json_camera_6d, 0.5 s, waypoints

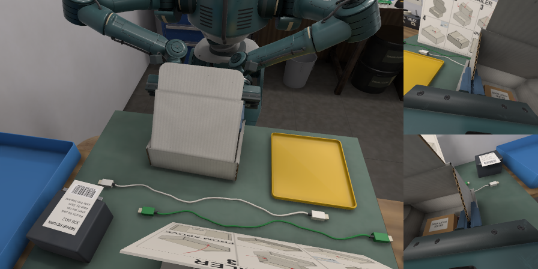R -113 -42 695, -18 95 -26, -98 -14 16, 3. L 90 -21 662, -13 88 -45, -99 -11 6, 3. Base. Camera 585, -1 -67 -74
{"right": {"position": [-0.113, -0.042, 0.695], "rotation": [-0.117, -0.284, -0.951, -0.977, -0.139, 0.162], "gripper": 0.003}, "left": {"position": [0.090, -0.021, 0.662], "rotation": [-0.008, -0.455, -0.890, -0.992, -0.109, 0.065], "gripper": 0.003}, "base": [0.000, 0.000, 0.000]}

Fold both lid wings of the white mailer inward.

{"right": {"position": [-0.111, -0.041, 0.702], "rotation": [-0.120, -0.261, -0.958, -0.981, -0.116, 0.155], "gripper": 0.025}, "left": {"position": [0.090, -0.016, 0.666], "rotation": [-0.026, -0.453, -0.891, -0.992, -0.098, 0.079], "gripper": 0.003}, "base": [0.000, 0.000, 0.000]}
